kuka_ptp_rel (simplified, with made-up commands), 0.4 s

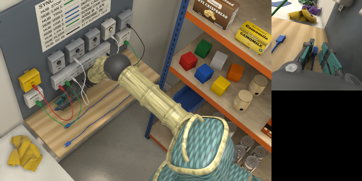R joints 97 2 -13 71 -88 74 29, 878 -157 30, 21 87 -44, 97 -24 0, 26. Torso joints 784. Base. Camera 41 466 1696, 30 -48 -82, -76 -65 11

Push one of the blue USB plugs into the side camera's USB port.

PTP_REL {A1 -0.05, A2 0.00, A3 0.01, A4 -0.12, A5 -0.06, A6 0.10, A7 0.09}
GRIP(0.0)
